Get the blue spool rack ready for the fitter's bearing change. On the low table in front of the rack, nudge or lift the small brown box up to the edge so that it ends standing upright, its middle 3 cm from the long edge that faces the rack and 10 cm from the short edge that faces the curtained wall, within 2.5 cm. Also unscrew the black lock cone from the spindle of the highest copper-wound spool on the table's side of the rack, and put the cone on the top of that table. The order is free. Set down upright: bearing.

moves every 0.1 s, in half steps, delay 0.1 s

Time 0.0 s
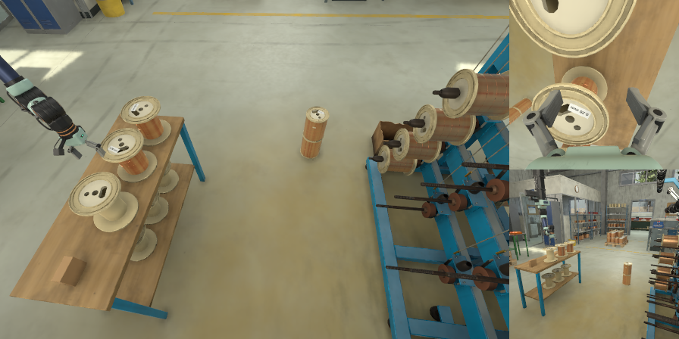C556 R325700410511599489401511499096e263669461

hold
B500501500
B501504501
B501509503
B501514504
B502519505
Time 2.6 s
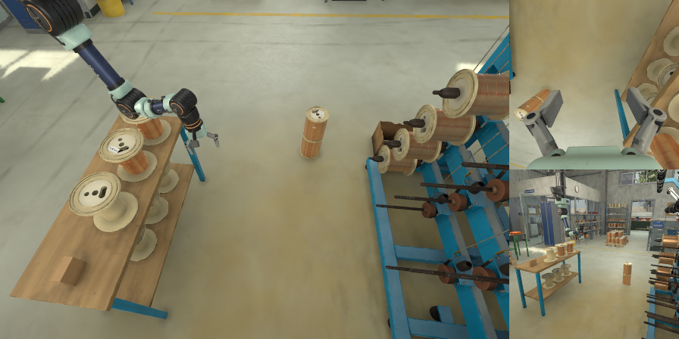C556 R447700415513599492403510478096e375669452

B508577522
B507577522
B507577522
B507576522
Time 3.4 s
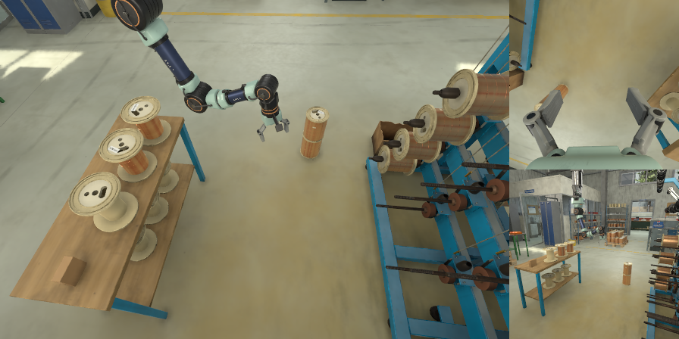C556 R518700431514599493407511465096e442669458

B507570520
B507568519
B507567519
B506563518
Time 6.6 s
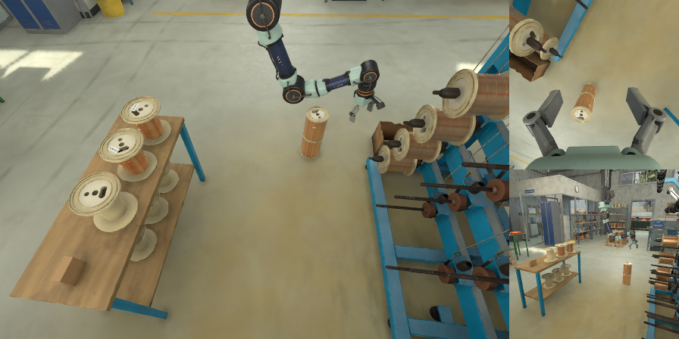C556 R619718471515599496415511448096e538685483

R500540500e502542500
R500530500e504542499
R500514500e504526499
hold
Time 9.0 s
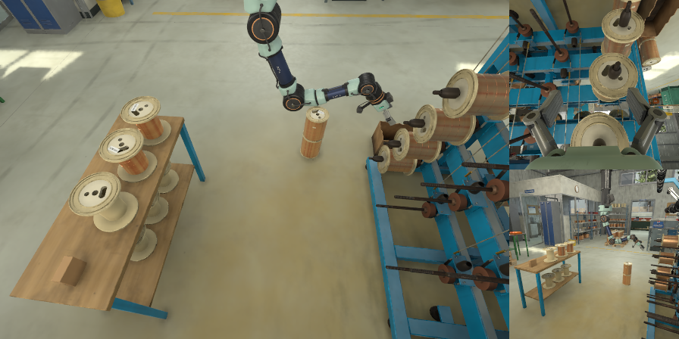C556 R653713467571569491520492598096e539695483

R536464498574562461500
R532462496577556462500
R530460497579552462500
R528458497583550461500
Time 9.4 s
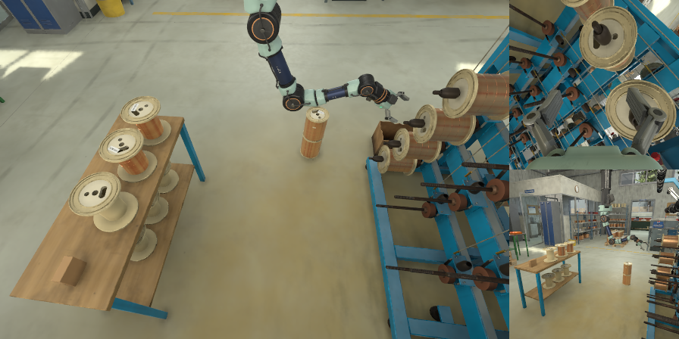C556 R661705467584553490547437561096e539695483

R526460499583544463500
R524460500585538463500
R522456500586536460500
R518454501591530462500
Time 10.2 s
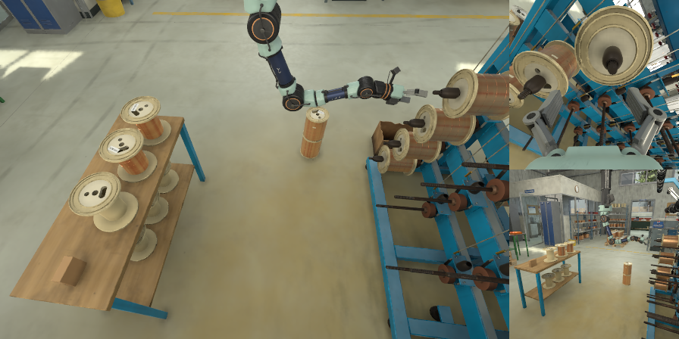C556 R669687466598515488504425434096e538695483

R506464501572508469500
R504474501551506477500
R502484502532502486500
R500492500515500493500
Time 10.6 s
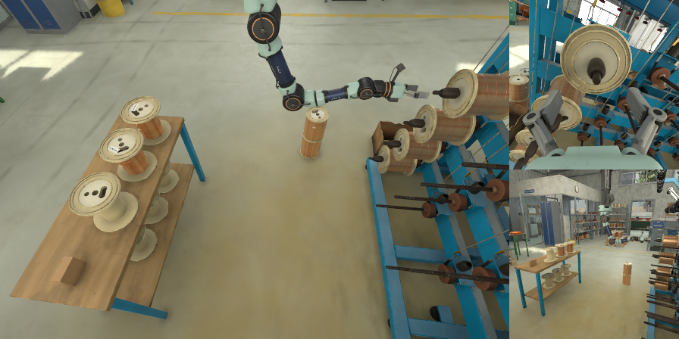C556 R671680467599501487489464408096e539695483

hold
hold
hold
R508500499
R518500497
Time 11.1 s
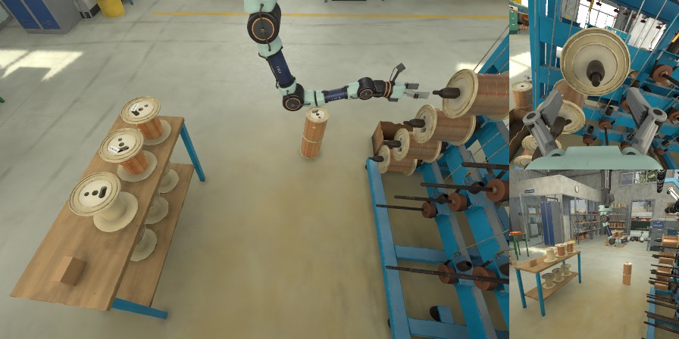C556 R671680467599500487488468406096e539695483

R535500492
R549502489500500500493
R559502490
R563502489500502500479
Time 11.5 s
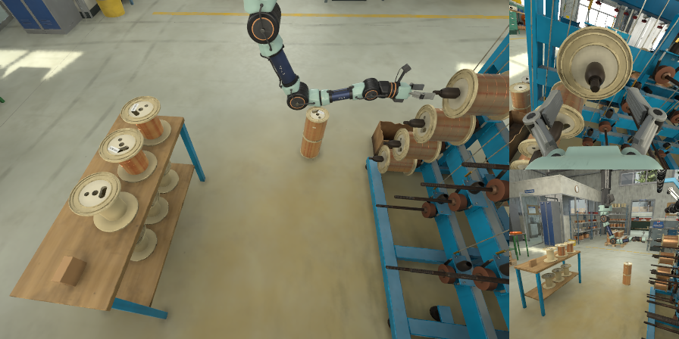C556 R677680465599500487488468406096e545692482

R561502489
R555500492500500502483
R548500494
R540500495500500500488
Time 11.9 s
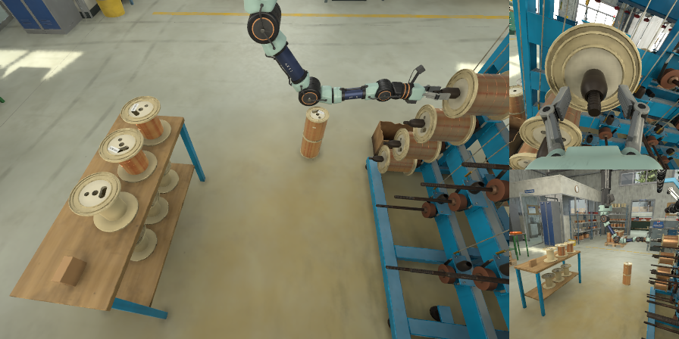C556 R690680463599500487487468406070e557685481

R528502497
R518502499
R508500499
hold
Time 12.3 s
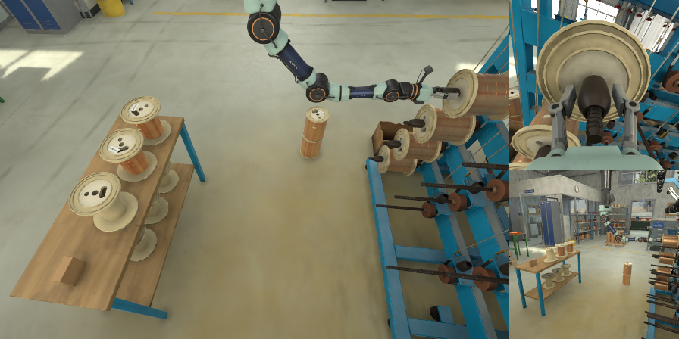C556 R697680462599499487487468406058e563680480

hold
R500502500500500502476
R500500500
hold
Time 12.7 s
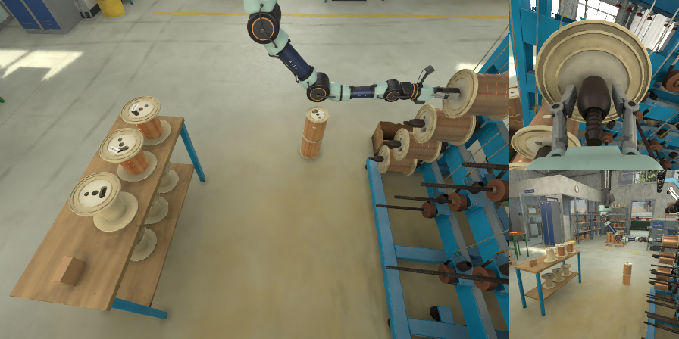C556 R697680462599500487487468406052e564680480

hold
hold
hold
hold
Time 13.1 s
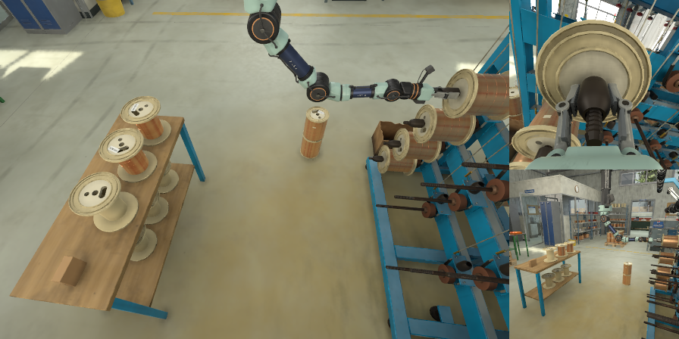C556 R697680462599500487488468406043e564680480

hold
R500500500478500502500
R500500500450500505500
R500500500422500510500
R500500500401500513500
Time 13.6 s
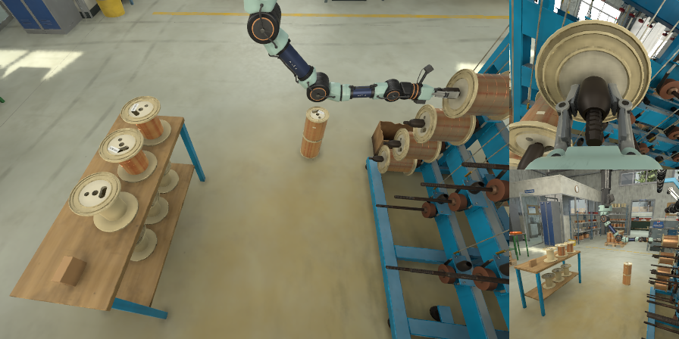C556 R697680462599500487488452413043e564680480

R500500500393500515500
R500500500391500515500
R500500500389500515500
R500500500389500515500
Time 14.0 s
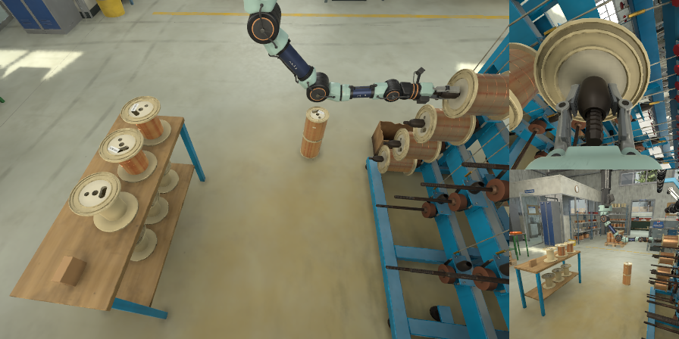C556 R697680462599500487496405470043e564680480

R500500500391500515500
R500500500389500515500
R500502500389500515500
R500502500389500515500
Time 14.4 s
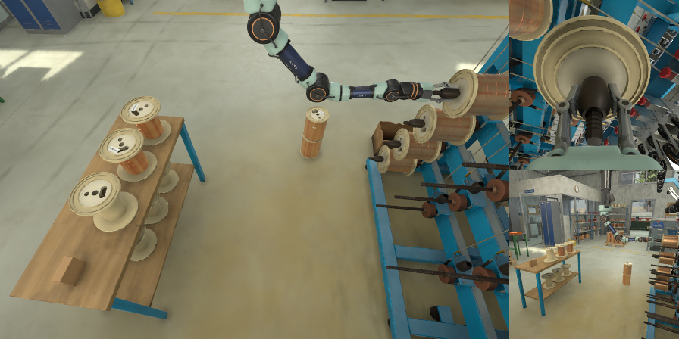C556 R697680462599500487505408540043e563680480

R500502500389500515500
R500502500389500515500
R500502500387500516500
R500502500389500515500
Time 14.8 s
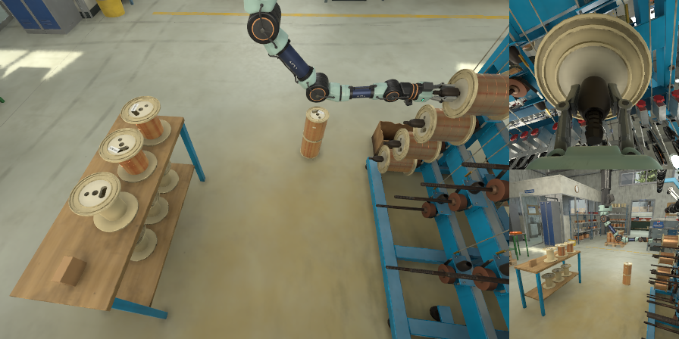C556 R697680462599500487512478597043e563681480

R500502500389500515500
R500502500389500515500
R500502500389500515500
R500502500393500515500
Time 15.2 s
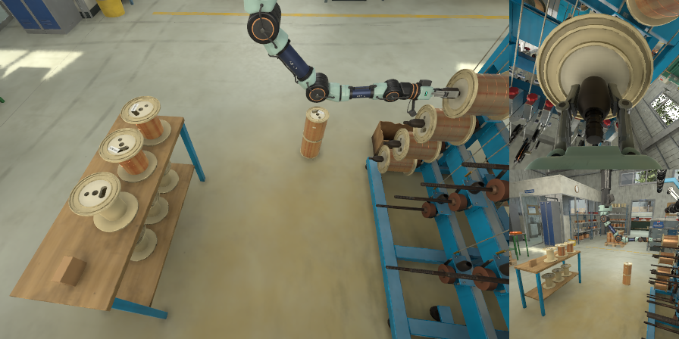C556 R697680462599500487511556582043e563681480

R500502500411500512500
R500500500432500508510
R500500500466500504500
R500500500488500502500
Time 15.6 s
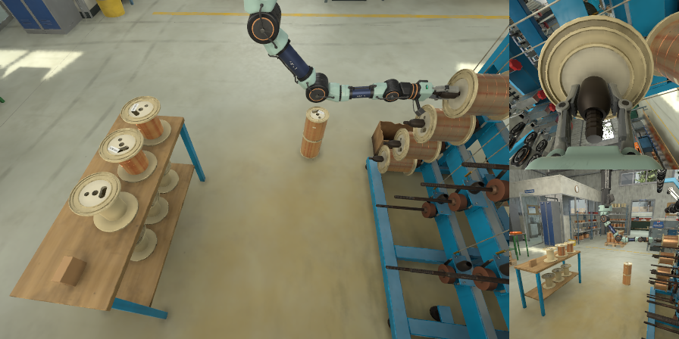C556 R696680462599500487504595531044e563681480

hold
R500500500504500499500
R500500500522500496500
R500500500548500494500
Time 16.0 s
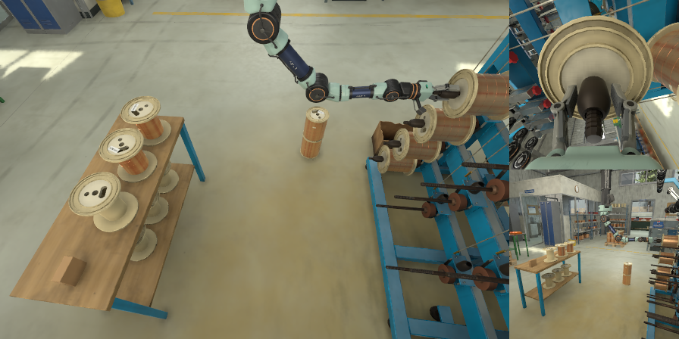C556 R696680462599500487503596527053e563681480

R500500498578500490500
R500500498599500487500
R500500500609500487500
R500500502609500487500
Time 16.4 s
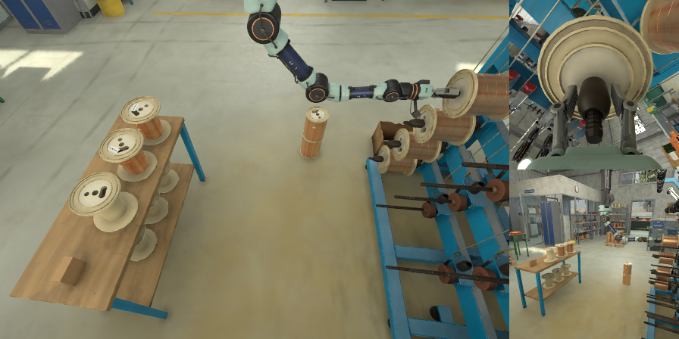C556 R696680462599500487509569571053e563681480

R500498500611500487500
R500500500613500486500
R500500500613500486500
R500500502611500487500
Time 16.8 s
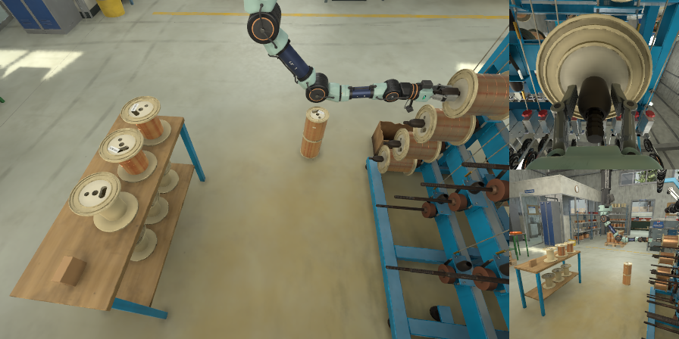C556 R696680462599500487513495599053e563681480

R500500500613502486500
R500500500611502485500
R500500500613500484500
R500500502609500485500
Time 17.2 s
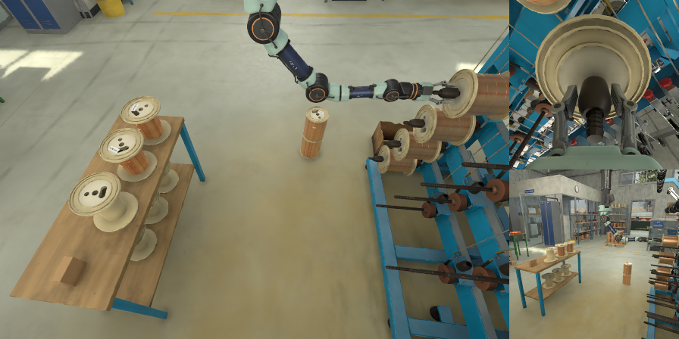C556 R696680462599500487509423564053e563681480

R500500500589500488500
R500500502566500493500
R500500500536500496500
hold
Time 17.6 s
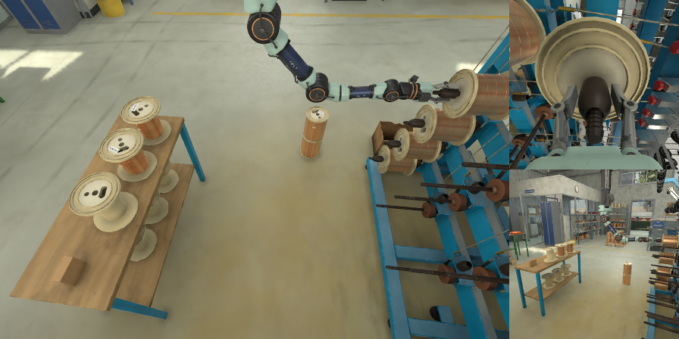C556 R696680462599500487501400503053e563681480

hold
R500500500500500500480
hold
hold
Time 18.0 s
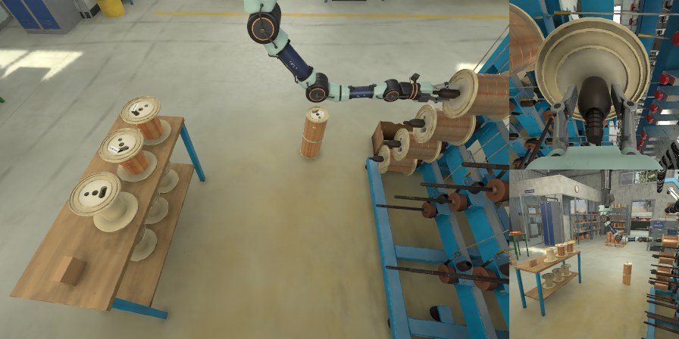C556 R696680462599500487500400497053e563681480

hold
hold
hold
R500502500496500501500
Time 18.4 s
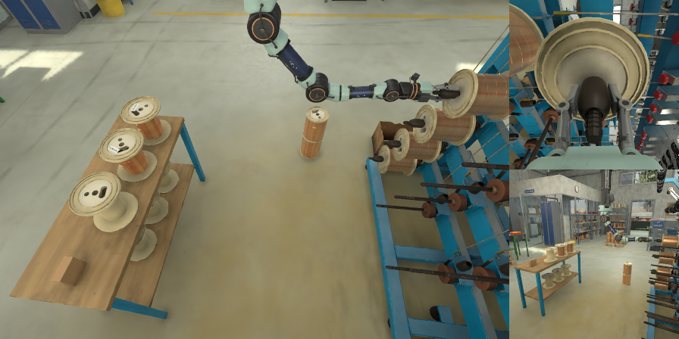C556 R696680462599500487500400497043e563681480

R500502500476500504500
R500502500452500506500
R500502500422500510500
R500502500401500513500
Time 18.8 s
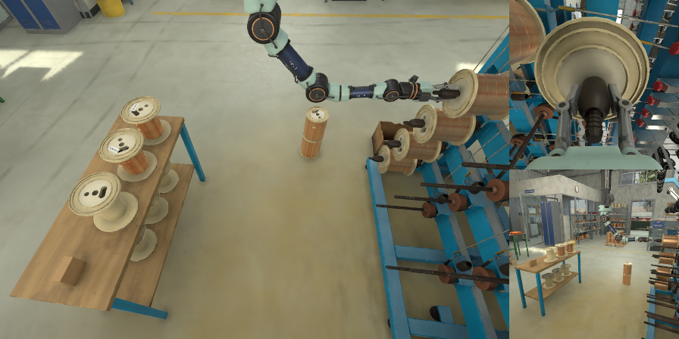C556 R696680462599500487502401515043e563681480

R500502500391500515500
R500502500389500515500
R500502500389500515500
R500500500389500515500
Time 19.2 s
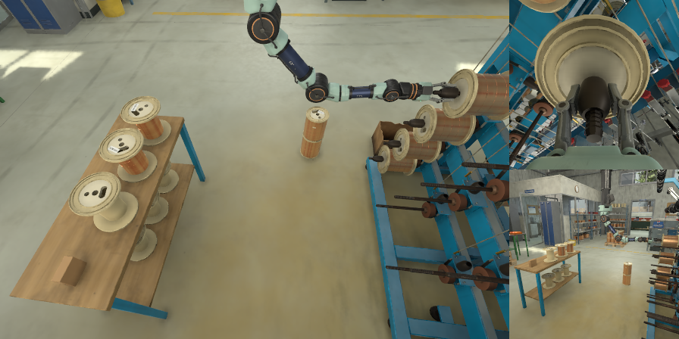C556 R696680462599500487510440579043e563681480

R500500500389500515500
R500500500387500516500
R500500500387500516500
R500500500387500514500
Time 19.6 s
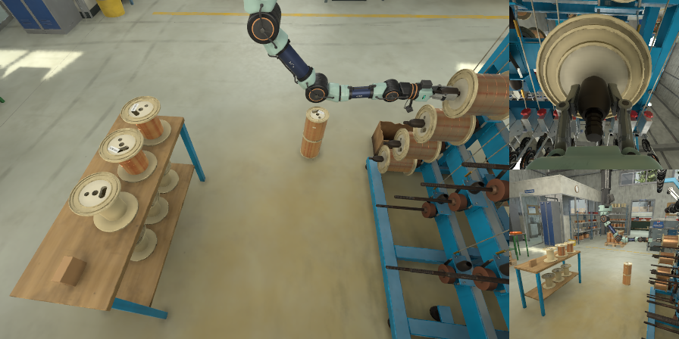C556 R696680462599500487513517598043e563681480

R500500500389500513500
R500500500393500515500
R500500500413500511500
R498500500436500507500
